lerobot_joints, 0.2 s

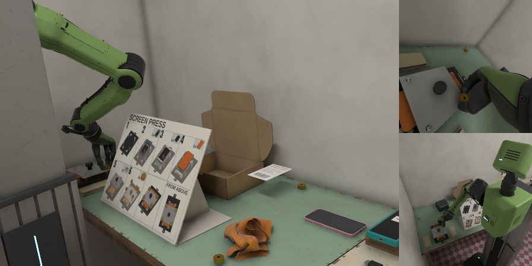R joints -42 48 108 -66 104, 217 -464 52, -2 3 -100, 32 -95 -4, 24, tips 16 28 125, 24 67 125, 6 67 125, -10 43 56. Torso joints 813. Base. Camera -1056 348 528, 67 -70 -26, -74 -67 -10
{"j1.pos": -41.8, "j2.pos": 47.8, "j3.pos": 108.4, "j4.pos": -66.0, "j5.pos": 104.5, "grip.pos": 25, "thumb_x.pos": 15.5, "thumb_y.pos": 28.0, "thumb_z.pos": 124.8, "index_x.pos": 23.5, "index_y.pos": 66.8, "index_z.pos": 125.3, "middle_x.pos": 5.6, "middle_y.pos": 66.6, "middle_z.pos": 125.4, "ring_x.pos": -9.9, "ring_y.pos": 42.7, "ring_z.pos": 56.1, "t1.pos": 812.7, "forward.pos": 0.0, "left.pos": 0.0, "turn_left.pos": 0.0}

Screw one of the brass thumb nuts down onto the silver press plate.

{"j1.pos": -51.3, "j2.pos": 57.8, "j3.pos": 105.6, "j4.pos": -40.2, "j5.pos": 91.0, "grip.pos": 25, "thumb_x.pos": 14.5, "thumb_y.pos": 28.0, "thumb_z.pos": 123.8, "index_x.pos": 23.5, "index_y.pos": 67.4, "index_z.pos": 125.3, "middle_x.pos": 5.5, "middle_y.pos": 67.1, "middle_z.pos": 125.3, "ring_x.pos": -9.9, "ring_y.pos": 41.9, "ring_z.pos": 56.7, "t1.pos": 812.6, "forward.pos": 0.0, "left.pos": 0.0, "turn_left.pos": 0.0}
